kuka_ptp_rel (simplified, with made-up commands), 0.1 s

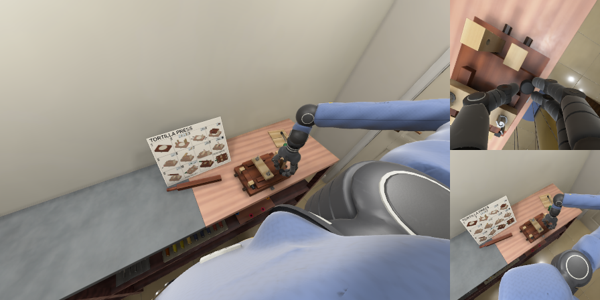R joints 94 96 -117 131 -72 -16 -78, 377 -566 981, 0 0 -100, -94 -34 0, 24, tips 0 -23 176, 15 23 179, -15 23 178. Torso joints 889. Base. Head -30 49. Camera 120 -49 1702, 57 -32 -75, -50 -87 0

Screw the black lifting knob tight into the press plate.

PTP_REL {A1 -0.85, A2 0.00, A3 0.81, A4 0.14, A5 0.14, A6 -0.17, A7 -10.41}
GRIP(24.7)
